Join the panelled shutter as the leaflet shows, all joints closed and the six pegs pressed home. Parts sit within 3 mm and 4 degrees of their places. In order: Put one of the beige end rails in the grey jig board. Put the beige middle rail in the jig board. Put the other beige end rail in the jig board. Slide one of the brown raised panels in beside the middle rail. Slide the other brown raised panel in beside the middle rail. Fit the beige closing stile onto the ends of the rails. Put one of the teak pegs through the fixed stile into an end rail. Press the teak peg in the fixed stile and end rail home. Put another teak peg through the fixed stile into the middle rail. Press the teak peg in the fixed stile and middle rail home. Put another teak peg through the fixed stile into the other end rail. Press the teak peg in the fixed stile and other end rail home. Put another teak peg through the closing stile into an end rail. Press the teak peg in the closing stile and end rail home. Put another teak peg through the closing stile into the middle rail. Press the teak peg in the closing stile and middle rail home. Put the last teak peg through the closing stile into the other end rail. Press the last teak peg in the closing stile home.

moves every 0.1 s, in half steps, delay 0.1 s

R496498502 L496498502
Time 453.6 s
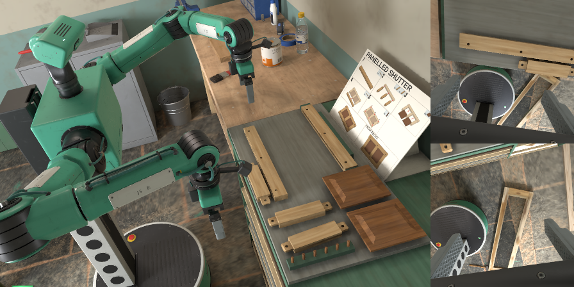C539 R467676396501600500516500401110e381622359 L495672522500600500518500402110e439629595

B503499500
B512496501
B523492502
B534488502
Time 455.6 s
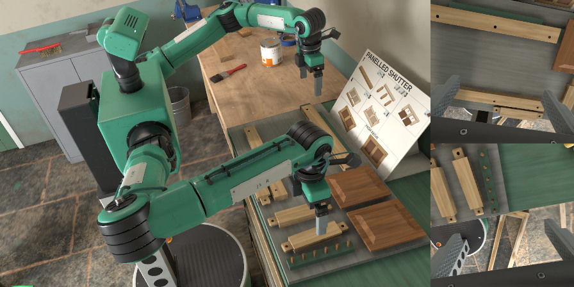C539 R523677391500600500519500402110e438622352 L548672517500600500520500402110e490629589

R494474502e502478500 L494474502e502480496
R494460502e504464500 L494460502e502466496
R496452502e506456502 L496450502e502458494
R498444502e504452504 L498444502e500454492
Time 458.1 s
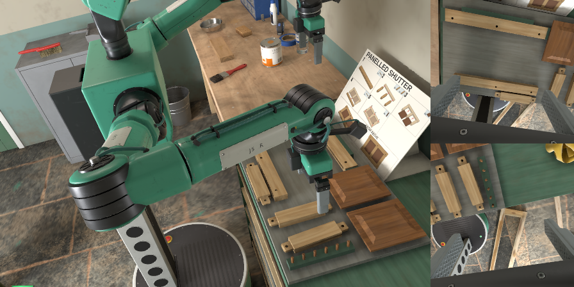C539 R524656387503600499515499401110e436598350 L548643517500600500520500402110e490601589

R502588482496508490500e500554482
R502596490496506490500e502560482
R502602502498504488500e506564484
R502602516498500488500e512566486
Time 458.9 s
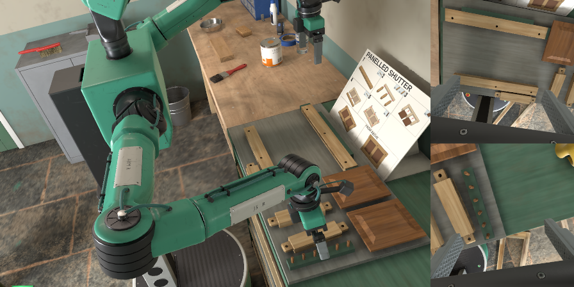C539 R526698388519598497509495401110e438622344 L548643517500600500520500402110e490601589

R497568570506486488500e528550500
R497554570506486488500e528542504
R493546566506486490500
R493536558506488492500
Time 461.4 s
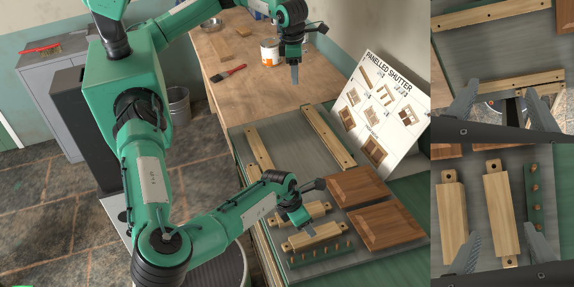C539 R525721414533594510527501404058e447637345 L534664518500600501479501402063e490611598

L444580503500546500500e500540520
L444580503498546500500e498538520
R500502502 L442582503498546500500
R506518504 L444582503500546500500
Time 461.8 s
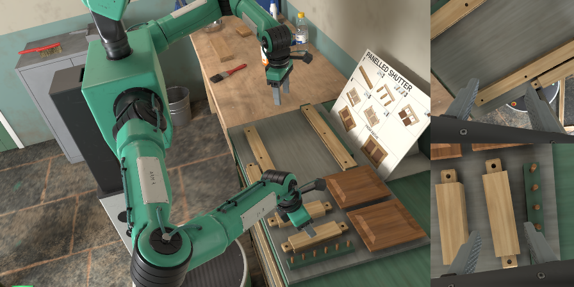C539 R525721414533594510527501404058e447637345 L523683518500600500446500416063e490619604

R512538508 L446582503500546500500
R514546508 L444582501500548500500
R514544508 L444580503500546500500
R512540506 L444580503500546500500
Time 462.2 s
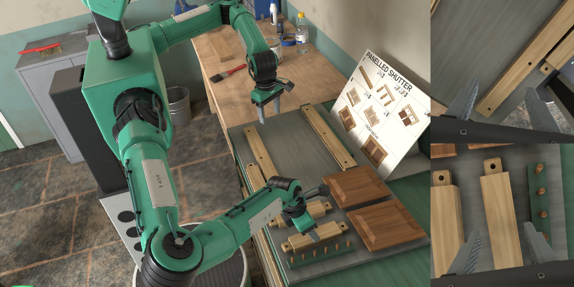C539 R528729415533594510527501404058e451643346 L511701518500600500420500440063e490630607

R510536506 L446576503500544500500
R510534506 L454564503500536500500
R508530506498500500460 L464548502500528500500
R504516502498500500460 L480526502
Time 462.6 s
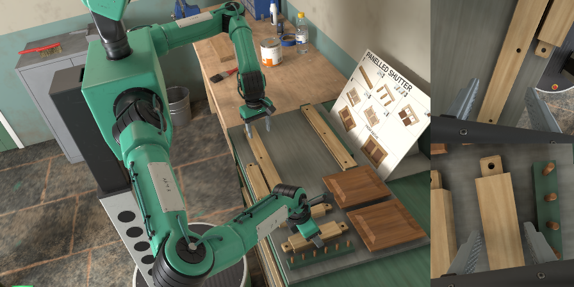C539 R531737416533594510527501404058e454649348 L501716518500600500407500464063e489639607

R500504502500500500460 L492506502500504500500
R498500500500500498490
R498500500500500498490
R498500500500500500490
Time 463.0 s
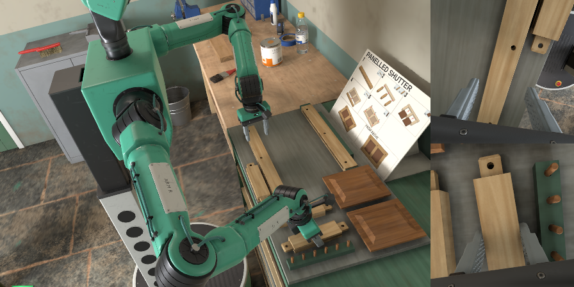C539 R532739417533594509527500404045e455651349 L499719519500600500404500471063e489641607

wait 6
L498498502
hold
hold
R498472500 L498520494
R498444502 L500542486
R498434508 L500554484
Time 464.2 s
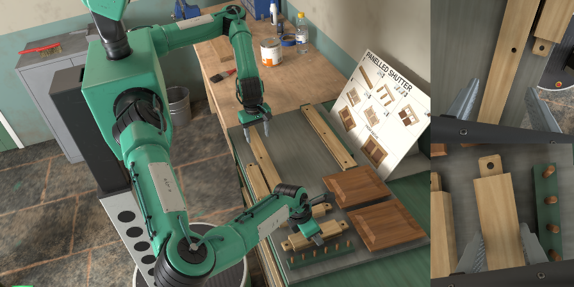C539 R532735416533594509527500404045e455650348 L499722518500600500404500470063e490642607

R496438514 L502556486500502500500
R496458516500502498500 L500552492
R498476518 L498544496
R498486520 L498538500
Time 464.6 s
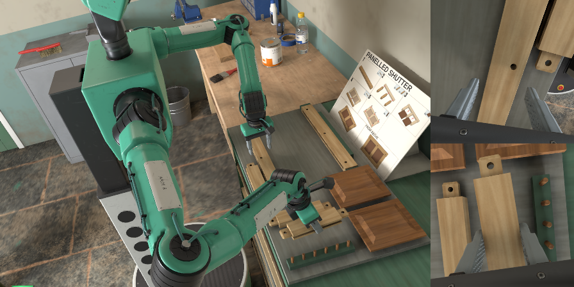C539 R531725419533594509526500404045e454646347 L500734515500600501404500471063e491649602

R496490520500502500500 L498534502
R496494522 L498520502
R496494522 L498504500500500500460
R496496522 L496498500500500500460
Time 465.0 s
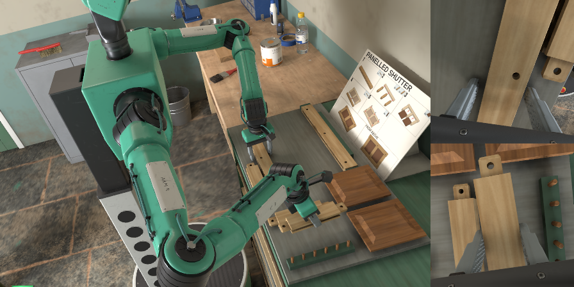C539 R531723423533594509526500403045e456648348 L500740515500600501404500471063e490654601

R496496520500502500500 L496498500500500500460
R498496520 L498498502498500500490
R498496522 L498498502498498500490
R496498524 L498498502500498500490
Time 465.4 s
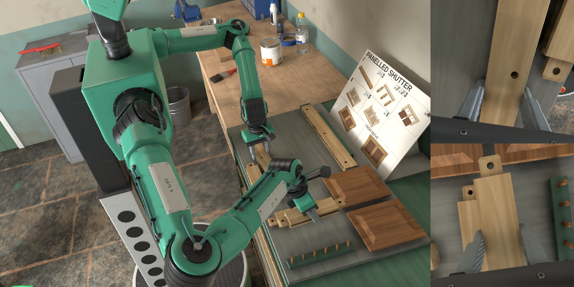C539 R531723427533594509525500403045e458651350 L500740515499600500404499471045e490654601

R496498522 L498498500500500500490
R496498520
R496498520500502500500 L498494500
R496496522 L496468502
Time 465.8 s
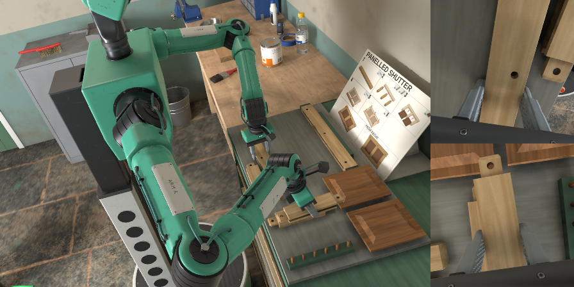C539 R531723432533594509524500403045e461655352 L500740515499600500404499471045e490654601

R496496522 L494440502500498498500
R496496522 L494436510500492498500
R496498522 L490452520500484500500
R496498530e524516518 L490470538498468500500
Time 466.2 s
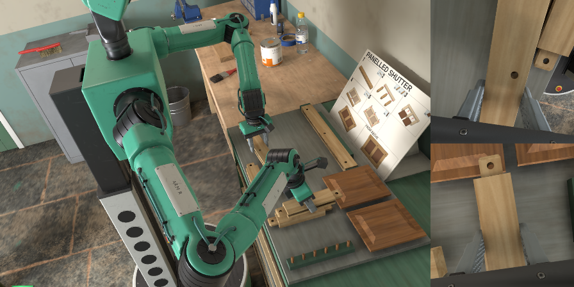C539 R531723436533594508524500403045e464658353 L499730516500600501406500467045e491648603

R496498542500502500500 L489490556498452500500
R495496566 L487498568498444500500
R493496586 L483500572500440500500e463500562
R495496594 L485500570500440500500e461498560
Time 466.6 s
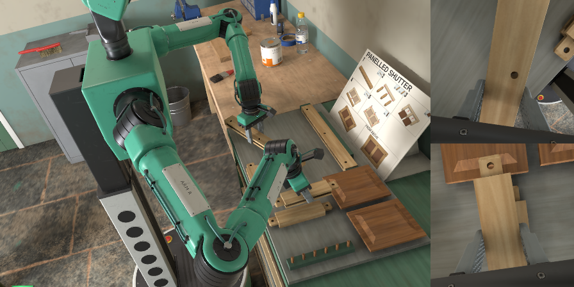C539 R531723448533594508523500403045e470664359 L497728528500600500424500434045e485647614

R495498596500502498500 L485500570500440500500
R493498598 L483500572500438500500
R493496598 L485500572500438500500
R493498596 L485500572500438500500
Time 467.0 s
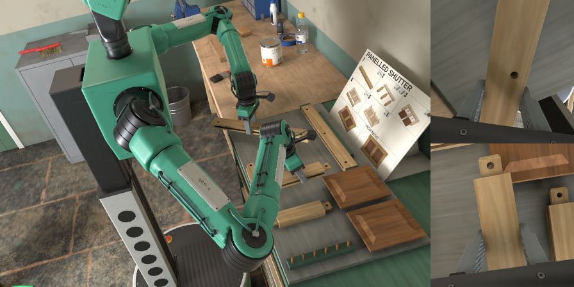C539 R530723469534594508522500402045e483676374 L494728544500600500463500407045e475647628

R493498598e553536591 L485500572500438500500
R493496596500502500500e551530593 L485500572500440500500
R493496596e543530596 L485498572500440500500
R493498596e537526596 L485498570500440498500
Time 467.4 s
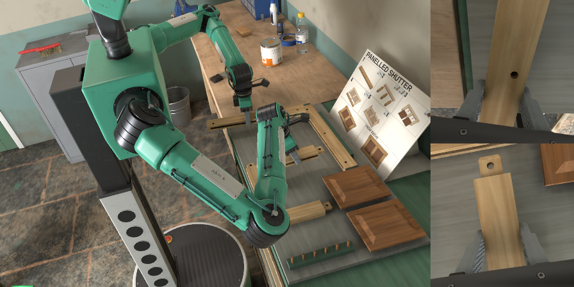C539 R529723490534594507521500402045e494685393 L491729560500600500510500400045e462648641

R493498596e533520598 L485500570500438498500
R495496594e529516598 L485500570500438500500
R493498594e523512598 L485500570500438500500
R493498594e519508598 L485500570502440500500
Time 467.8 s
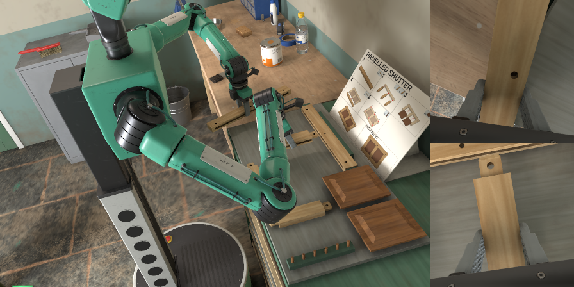C539 R529723512533594507521500402045e502690414 L488729576500600500555500417045e446648652

R493496594e515504598 L485498570502440500500
R495496592502502500500e511502596 L487498570502440500500
R495496590e507500592 L487500568500438500500
R495498572e503498576 L485500568500440498500
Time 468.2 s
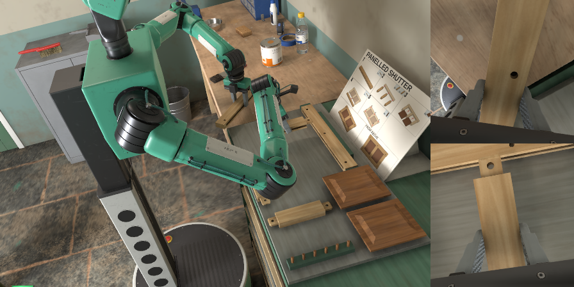C539 R528723533533594507520500402045e505691436 L485730592500600500587500451045e431646659

R495498552500500498500e501496556 L485498568502440498500
R496496526 L485496566502440500500
L485498564502440502500
L489498556502450500500
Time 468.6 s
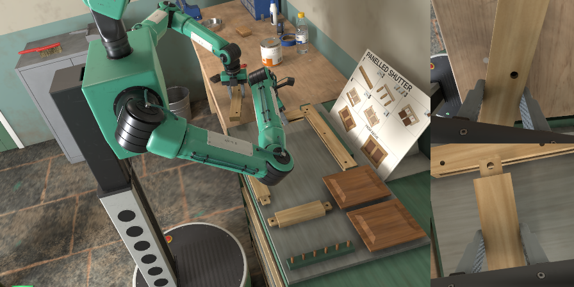C539 R527723543534594506520500402045e506691448 L482730607500600500600500496045e417644663

L490498542502464500500
R498498498 L494498522502480500500
hold
hold
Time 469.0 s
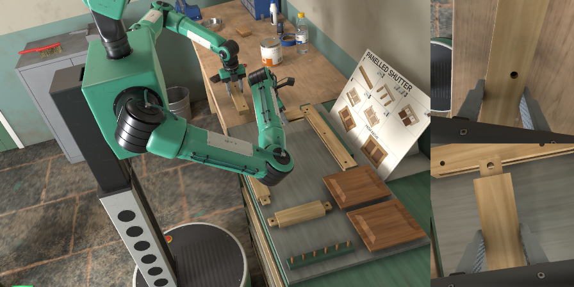C539 R527723543534594507520500402045e506691448 L481731615500600500598500520045e410643664

hold
L498496496500500500500
hold
R498498496
R500498494
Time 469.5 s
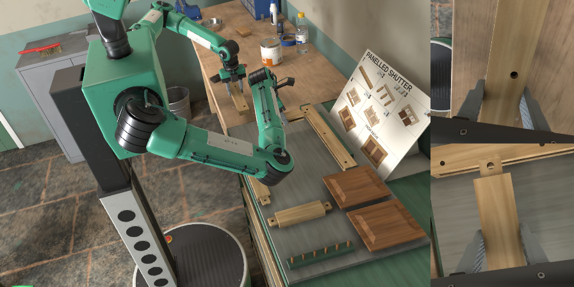C539 R527723543534594507520500402045e506691448 L481731615500600500598500520045e410643664

L498496498
hold
hold
R492502526
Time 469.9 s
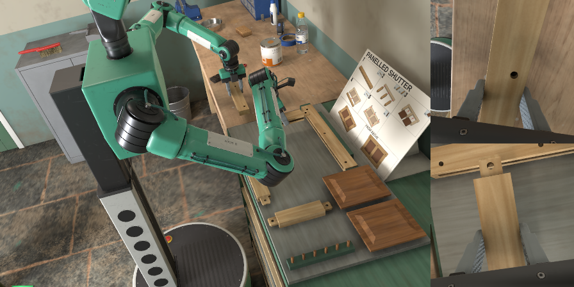C539 R528723542534594507520500402045e506691447 L481731615500600500598500520045e410643664

R487506556
R481508576 L498496500
R481512584502502500500
R485522566
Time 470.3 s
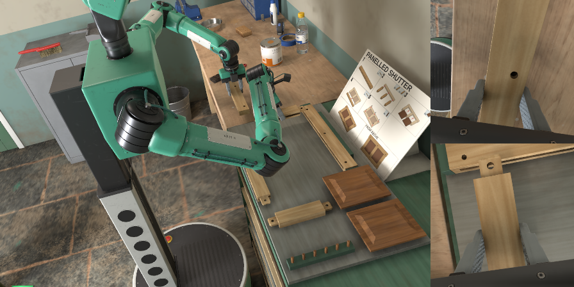C539 R525725556534594506520500402045e504691458 L481731615500600500598500520045e410643664

R488532542e486502540
R496542518e490506518
R500546504
R502540498
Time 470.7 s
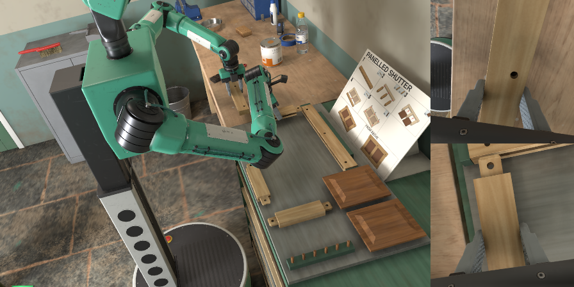C539 R524734564534594507519500402045e501692468 L481731615500600500598500520045e410643664

R508526500
R516514502
R522502504
R528500502
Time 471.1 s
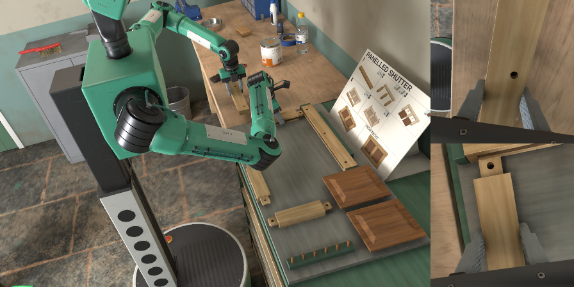C539 R527739565533594507519500402045e499694468 L481730615500600500598500520045e410643664

R530500504
R530500504
R526500502
R516500500
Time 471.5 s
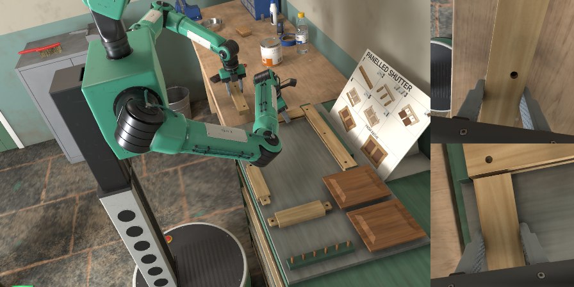C539 R533739566533594507519500402045e500692470 L481731615500600500598500520045e410643664

hold
hold
hold
R506502498500498500510
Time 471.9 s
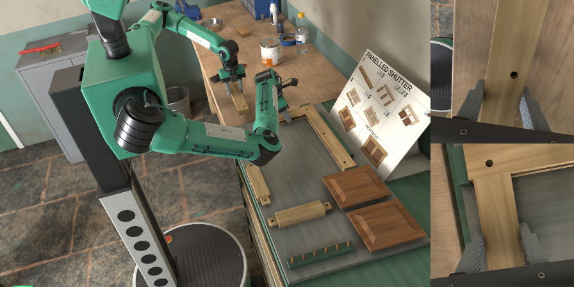C539 R534739567533594507519500402045e500691471 L481730615500600500598500520045e410643664

R506502498500498500506
R500494498
R496464496
R496436494502500498512e518474498
